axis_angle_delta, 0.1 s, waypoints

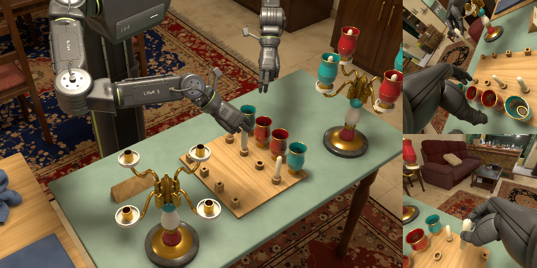R 591 -21 270, 3 57 -82, 100 -5 0, 9, tips 13 28 104, 20 49 106, 5 50 105, -8 35 48, -18 35 43. L 483 197 253, 0 0 -100, -65 76 0, 68, tips 13 1 105, 20 -79 106, 5 -79 105, -8 -33 56, -18 -33 50. Base. Camera 1187 -771 1090, -53 52 -67, 70 71 -1

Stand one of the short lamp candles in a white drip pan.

right position: 0.3 -5.4 5.5; rotation: -0.06 -0.04 1.00 3.1; gripper: 0.0; thumb: 0.1 1.2 -0.4; index: -0.1 -0.7 -0.2; middle: 0.0 -0.4 -0.2; ring: -0.1 0.1 -0.1; little: 0.0 0.0 0.0
left position: 0.0 0.0 0.0; rotation: 0.97 -0.21 0.13 0.1; gripper: 6.9; thumb: 0.0 0.0 0.0; index: 0.0 0.0 0.0; middle: 0.0 0.0 0.0; ring: 0.0 0.0 0.0; little: 0.1 0.0 -0.2
base: 0.0 0.0 0.0
